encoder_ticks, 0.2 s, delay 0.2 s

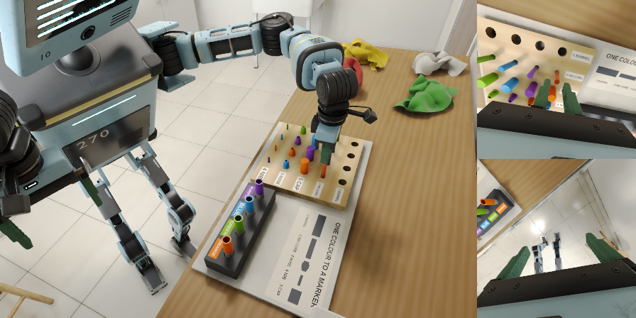R joints 150 42 -89 104 -65 104 -115, 461 -196 290, 0 0 -100, 0 -100 0, 110. L joints 133 53 -102 81 97 -89 51, 583 386 114, 0 0 -100, 41 -91 0, 25. Torso joints 336. Base. Camera 910 -143 702, -58 42 -70, 66 75 -9
3755,2527,1034,3231,1313,3226,741,110,3565,2653,892,2973,3151,1039,2633,25,336,0,0,2048

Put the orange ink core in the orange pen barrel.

3755,2527,1034,3231,1313,3226,741,110,3551,2654,891,2976,3143,1054,2636,25,336,0,0,2048
